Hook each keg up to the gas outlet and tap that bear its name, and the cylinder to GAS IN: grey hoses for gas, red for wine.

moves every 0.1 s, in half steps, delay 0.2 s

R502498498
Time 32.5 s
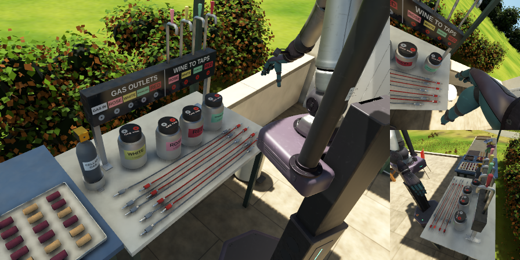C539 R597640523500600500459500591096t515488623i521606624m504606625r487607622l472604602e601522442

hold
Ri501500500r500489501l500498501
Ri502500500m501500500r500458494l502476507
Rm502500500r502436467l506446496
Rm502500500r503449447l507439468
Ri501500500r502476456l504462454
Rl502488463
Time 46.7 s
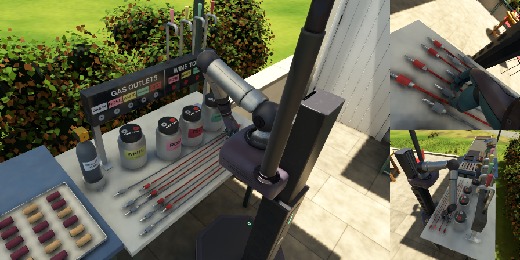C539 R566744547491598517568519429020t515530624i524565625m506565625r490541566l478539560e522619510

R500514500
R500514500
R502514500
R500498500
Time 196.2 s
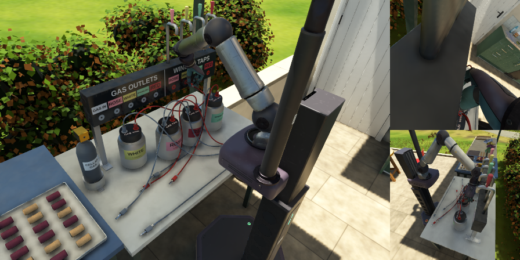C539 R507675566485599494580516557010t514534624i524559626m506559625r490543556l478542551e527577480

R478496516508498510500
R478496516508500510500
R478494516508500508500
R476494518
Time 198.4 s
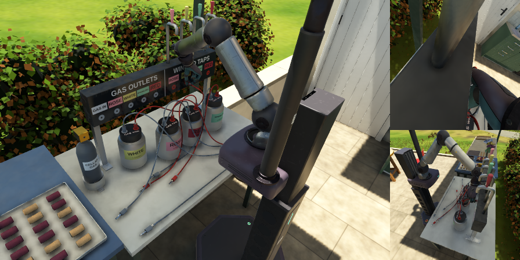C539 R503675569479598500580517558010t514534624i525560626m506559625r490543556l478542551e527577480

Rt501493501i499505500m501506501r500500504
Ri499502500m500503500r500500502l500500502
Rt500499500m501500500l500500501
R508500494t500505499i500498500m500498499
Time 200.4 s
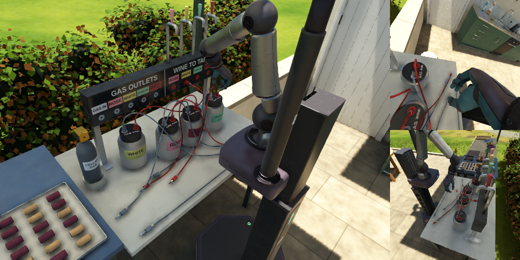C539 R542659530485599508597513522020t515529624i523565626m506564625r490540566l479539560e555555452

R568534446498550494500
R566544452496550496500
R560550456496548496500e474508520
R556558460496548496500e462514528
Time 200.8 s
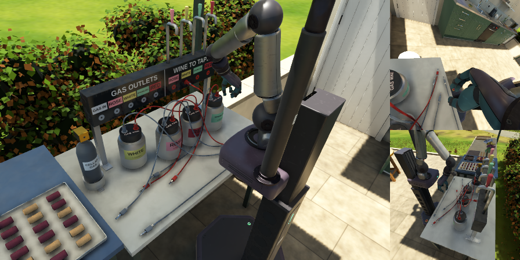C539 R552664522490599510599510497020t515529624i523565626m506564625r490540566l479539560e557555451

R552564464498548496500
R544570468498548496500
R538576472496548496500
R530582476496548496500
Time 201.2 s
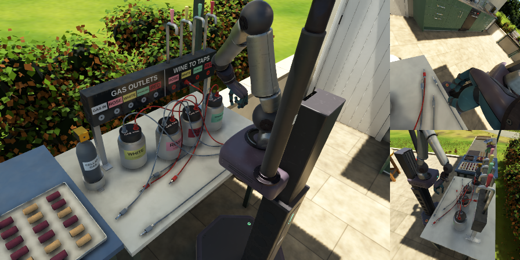C539 R561673515495599511595508470020t515529624i523565626m506564625r490540566l479539560e551557455

R522588480496548498500
R512594486496548498500
R502600490496548498500
R492606494496548500500
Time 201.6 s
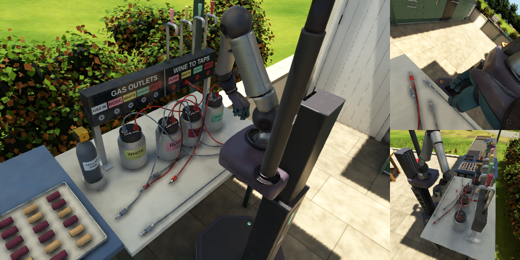C539 R566687512500600509583505445020t515529624i523565626m506564625r490540566l479539560e538564464

R484612496496546500500
R476618500496546500500
R470626502496546500500e466604602
R466628504496546500500
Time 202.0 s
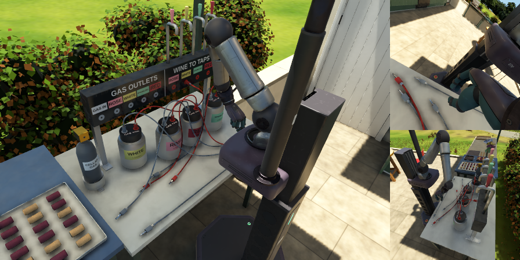C539 R564705511503600507565503424020t515529624i523565626m506564625r490540566l479539560e527577480

R466628504496544502500
R472620504496538502500
R480606502498528502500
R490580502500518502500
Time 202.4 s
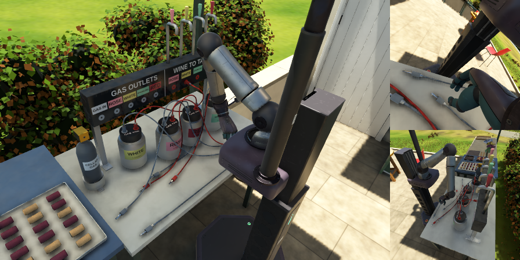C539 R559726511505600503544501410020t515529624i523565626m506564625r490540566l479539560e521595496

R496546500
hold
hold
hold
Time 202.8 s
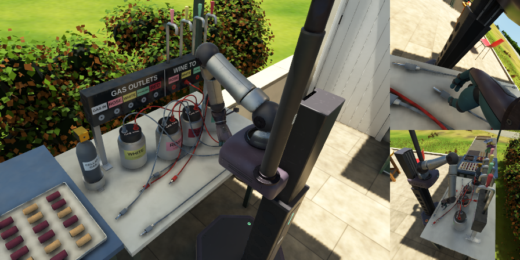C539 R557739512505600502534500406020t515529624i523565626m506564625r490540566l479539560e521608504

hold
R500512500498504500500
R498526500498506500500
R498536500
R500536500
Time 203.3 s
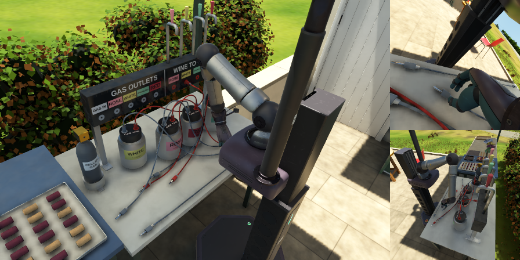C539 R556740512505600502533500406020t515529624i523565626m506564625r490540566l479539560e521609505

R502532500
R502526498
R502518498
R500510500
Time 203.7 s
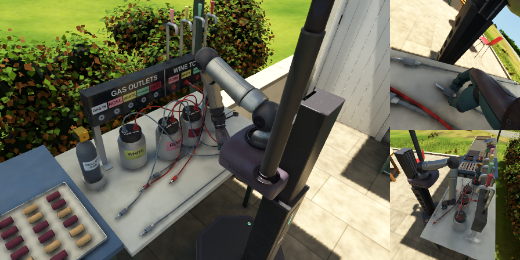C539 R556746512505600501532499405020t515529624i523565626m506564625r490540566l479539560e521614507

hold
hold
R502502500
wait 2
Rt500505500i500494499m500496500
hold
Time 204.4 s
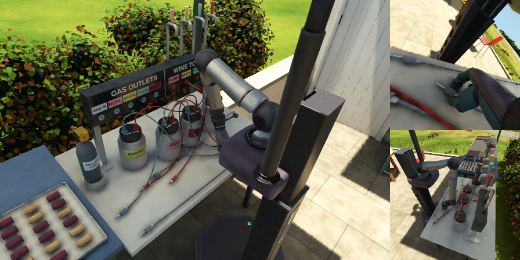C539 R556747512505600501532499405020t515530624i523565626m506564625r490540566l479539560e521616508

Ri500494500m500496500
Rt500501500i500501500m500496500
Rm500496501
Rm500495500
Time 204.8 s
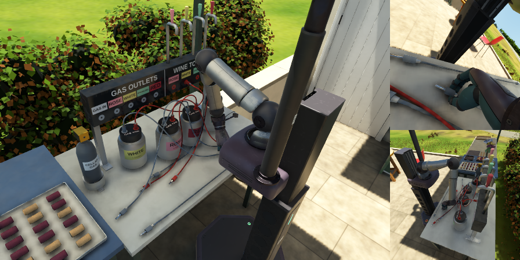C539 R556747512505600502532500405014t515531625i524561626m506560625r490540566l479539560e521616508

Rt501503499i500499500m500500499
Rt501511497i499495499m500498498r500500499l500500499
Rt502518494i499492498m499495497r500500497l500500497
Rt502522492i498490496m499491496l501500497
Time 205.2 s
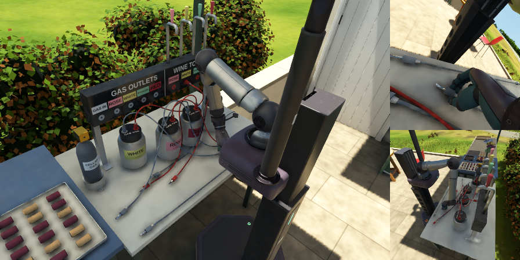C539 R556747512505600501532500405014t515531625i524562625m506558625r490540566l479539560e521616508

Rt502520493r500500497
R502502498r500500497l501501497
Ri499490497
Rr500500497
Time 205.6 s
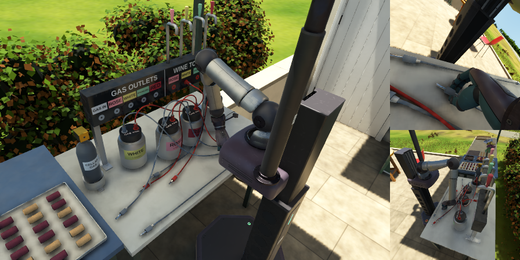C539 R556748512505600501532500405011t515534624i523561625m506558624r490540563l479539557e521616508

Rr500500497l500500498
hold
R502498498t503523491i498489496m500490495r500501497l500500498
R504472498500498500500t503526490i498488496m500489495l500501498
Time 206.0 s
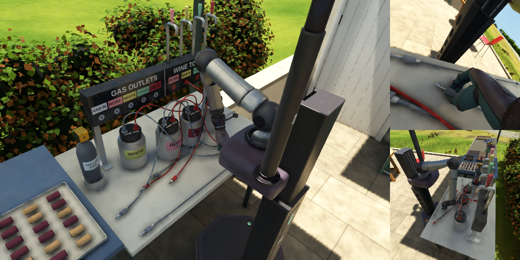C539 R556748512505600501532500405011t515534624i524561625m506558624r490540559l479540553e521616508

R508442496502494500500
R516408494502484502500i498487496r499501499
R526388490504474502500t503526489i498486495m499488494l500501499
R534378486504464502500e510386432
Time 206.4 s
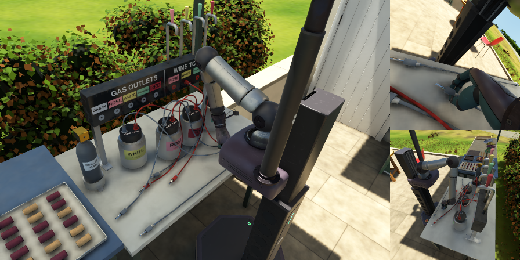C539 R557742512505600502533500406010t515534624i524561625m507558625r490541557l479541551e521613507

R536376484504458502500m498487494r500502499e514384420
R530378480504454502500e518388410
R520382478504452502500e520392398
R502386476504452502500e526398388
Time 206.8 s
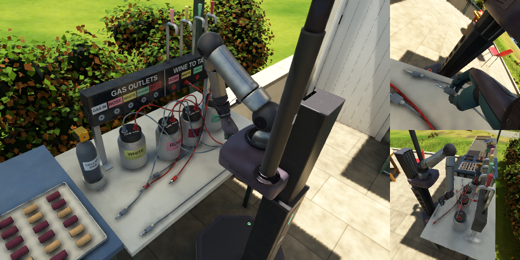C539 R562720510502600506555504416010t515534624i524561626m506558625r490543556l478542551e523590493

R486390476504452502500e534402380
R462390478504454502500e546408374
R444390478504454504500e558414376
R428394478504456504500e570424384
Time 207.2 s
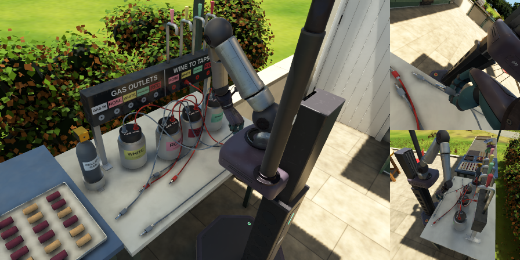C539 R561703507499600508573507432010t515534624i524561626m505558625r490543556l478542551e526577479

R416398478504458504500
R408402480504460502500
R400406482502462504500
R396410482502464504500
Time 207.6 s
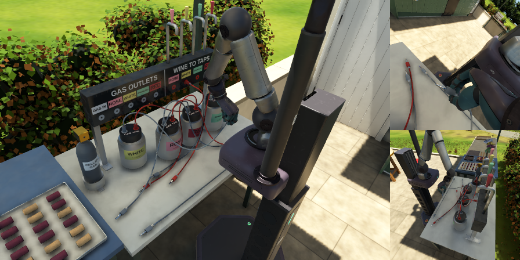C539 R547684503494599510589510455010t515534624i524561625m505558625r490543556l478542551e540561456

R392414484502464504500
R388418484502464504500
R386422482502464504500
R382426482500466504500
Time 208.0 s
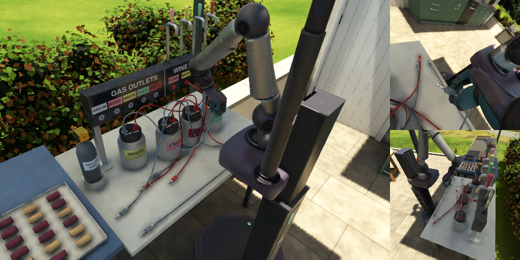C539 R530670500490599509596512475010t515534624i524561625m505558625r490543556l478542551e549557448

R382430482500464504500
R380436482500464504500
R378442482500462506500
R374452480500460506500
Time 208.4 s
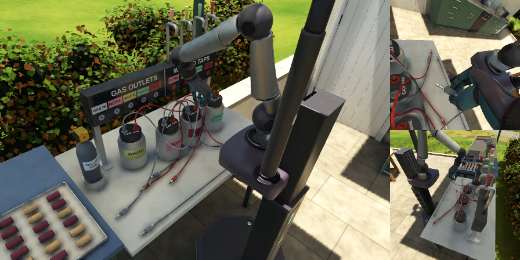C539 R512659497487599507599514492010t515534624i524561625m505558625r490543556l478542551e549557446

R372460480500458506500
R372476478500456506500
R376490478498454506500
R382510480498452506500
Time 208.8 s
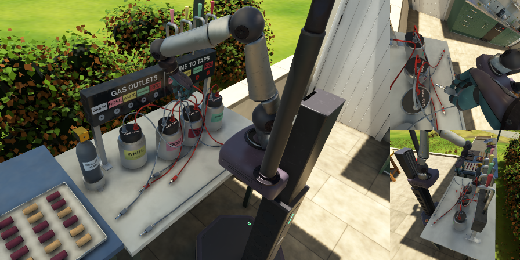C539 R491651494483598504598516515010t515534624i524561625m505558625r490543556l478542551e543559445

R388528484498452506500
R396552490498452506500
R402570496498452506500
R412584506500456504500
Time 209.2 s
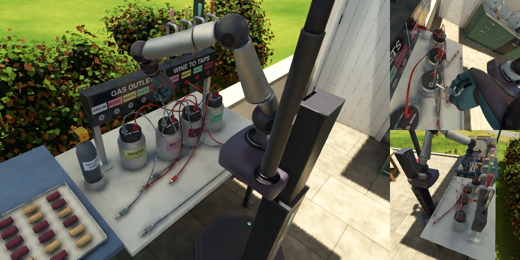C539 R468655491480598497588519543010t515534624i524561625m505558625r490543556l478542551e530566444

R420590516500460502500
R434586526500468502500
R448574530500478502500
R470548524
